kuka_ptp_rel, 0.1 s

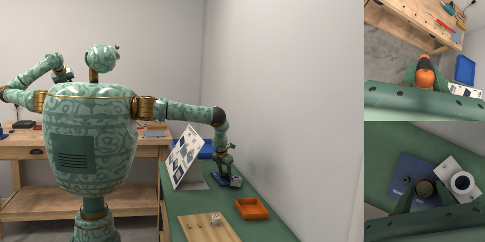R joints 80 77 -115 80 85 -44 -117, 416 -603 52, 27 -21 -94, -57 -82 2, 51. L joints 85 71 -36 130 132 -132 130, 403 328 489, 65 -1 -76, 38 -86 33, 32. Torso joints 430. Base. Camera -1176 -581 686, 97 15 -21, 16 -99 4

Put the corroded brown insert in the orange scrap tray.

L: GRIP(0.0)
